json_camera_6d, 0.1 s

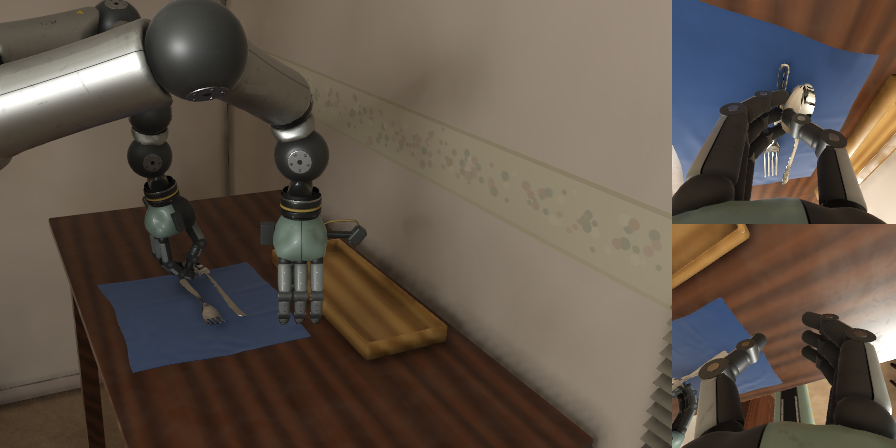R -56 121 1100, -4 93 36, 10 37 -93, 41, tips 0 -30 145, 23 29 146, 0 29 146, -23 29 146. L -285 81 1385, 17 86 49, 81 -40 42, 0, tips 0 5 143, 23 -4 145, 0 -8 146, -23 -3 146. Base. Camera 649, 4 -93 -37
{"right": {"position": [-0.056, 0.121, 1.100], "rotation": [0.995, 0.000, 0.102, 0.095, 0.365, -0.926], "gripper": 0.041, "thumb": [0.000, -0.030, 0.145], "index": [0.023, 0.029, 0.146], "middle": [0.000, 0.029, 0.146], "ring": [-0.023, 0.029, 0.146]}, "left": {"position": [-0.285, 0.081, 1.385], "rotation": [-0.555, -0.325, 0.766, 0.815, -0.399, 0.420], "gripper": 0.000, "thumb": [0.000, 0.005, 0.143], "index": [0.023, -0.004, 0.145], "middle": [0.000, -0.008, 0.146], "ring": [-0.023, -0.003, 0.146]}, "base": [0.000, 0.000, 0.000]}

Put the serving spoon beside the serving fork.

{"right": {"position": [-0.056, 0.121, 1.100], "rotation": [0.995, 0.000, 0.102, 0.096, 0.365, -0.926], "gripper": 0.042, "thumb": [0.000, -0.030, 0.145], "index": [0.023, 0.029, 0.146], "middle": [0.000, 0.029, 0.146], "ring": [-0.023, 0.029, 0.146]}, "left": {"position": [-0.285, 0.086, 1.387], "rotation": [-0.555, -0.325, 0.766, 0.815, -0.400, 0.420], "gripper": 0.000, "thumb": [0.000, -0.020, 0.127], "index": [0.023, 0.009, 0.138], "middle": [0.000, 0.013, 0.136], "ring": [-0.023, 0.013, 0.138]}, "base": [0.000, 0.000, 0.000]}
